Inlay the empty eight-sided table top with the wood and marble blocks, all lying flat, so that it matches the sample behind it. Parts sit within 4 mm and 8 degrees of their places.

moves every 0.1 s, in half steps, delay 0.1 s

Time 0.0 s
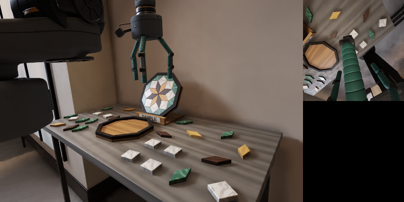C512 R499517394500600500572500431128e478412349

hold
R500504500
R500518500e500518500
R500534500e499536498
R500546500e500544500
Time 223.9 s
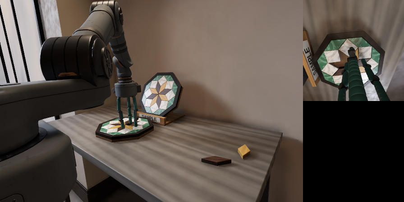C512 R472570443500600500500500400056e470461394

R567486437500504500500
R573490429500506500500e552474446
R575492426498506501500
R575494426498504501500
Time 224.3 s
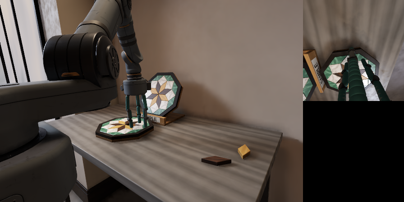C512 R486567429501600501496501400056e481455382

R573496427498504501500
R573498427498506501500
R575498426500506500500
R577498425499506498500
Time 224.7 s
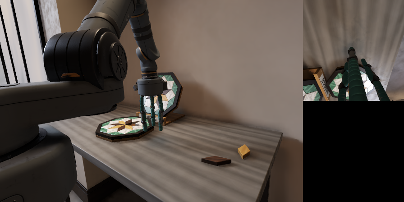C512 R503566413500600500492500400056e491450371

R575500426
R575502426498504501500
R575502426498506501500
R575502426500506500500
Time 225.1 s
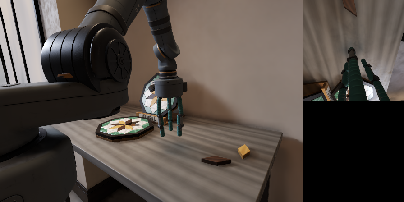C512 R519566397500600500489500401056e502448360

R575504426499506498500
R573506427499506498500
R570508433500506500500
R563508438500504500500
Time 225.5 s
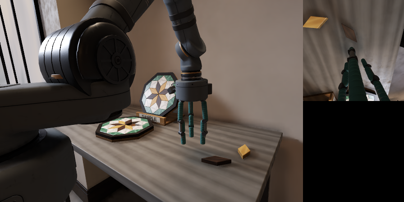C512 R535567381500600500485501401056e512449350

R551512449497504499500
R537514462497506499500
R522514481
R511512490
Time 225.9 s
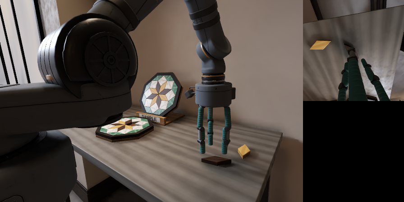C512 R546570371500600500481500402056e518451345

hold
R500502500
hold
hold
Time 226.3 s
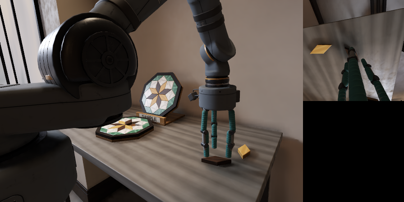C512 R546571370500600500481500402056e518452345

hold
R501514502
R501526502502500499500
R501528502
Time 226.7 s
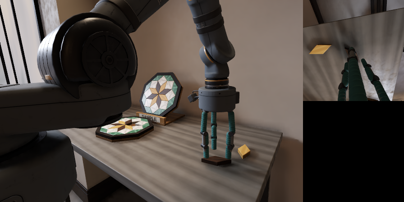C512 R546574370500600500481500402056e519453346

R500522500
R500512500
hold
hold
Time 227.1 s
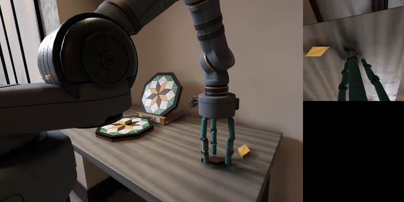C512 R546577371500600500481500402056e520455347

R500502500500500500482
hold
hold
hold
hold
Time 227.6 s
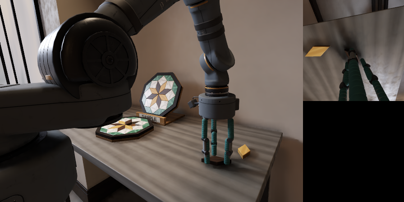C512 R546577371500600500481500402042e520455347

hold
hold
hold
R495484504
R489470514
